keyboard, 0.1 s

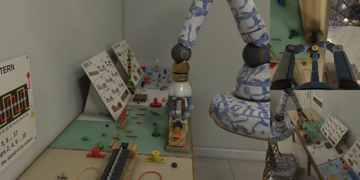R 168 414 1059, 0 100 0, 75 0 -66, 23, tips 0 -20 147, 17 10 147, -16 9 146. Base. Camera 503, 0 27 96, 100 1 0

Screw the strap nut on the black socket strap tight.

> e1 x9 thumb 0 1 0 index -1 -1 0 middle 2 -1 0
